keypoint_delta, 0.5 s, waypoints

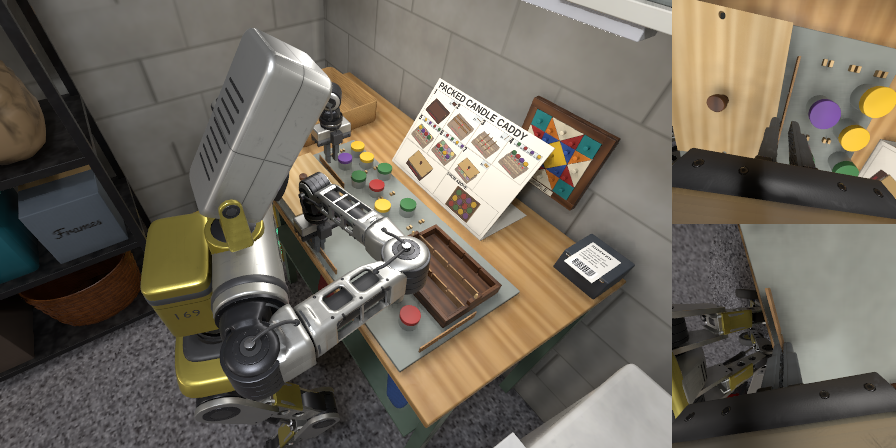R -50 781 628, 0 100 0, 85 0 52, 2. L -18 732 947, 0 100 0, 88 0 48, 14. Base. Camera 818, 0 74 67, 100 1 0

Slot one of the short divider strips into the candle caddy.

R515444496502500504496500497 B500500500
